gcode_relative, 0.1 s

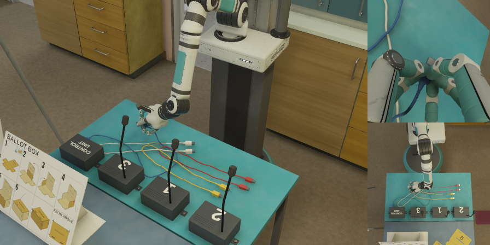R 540 -138 861, -4 -72 -69, -94 26 -22, 9, tips 0 -12 139, 7 -3 137, 7 8 139, -4 15 141, -13 -11 141. Base. Camera 1689 801 2053, -65 -42 -63, -54 84 -1

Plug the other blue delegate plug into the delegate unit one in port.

G91 G1 X8.2 Y26.1 Z4.2 A-0.1 B-0.3 C6.2 S0.0
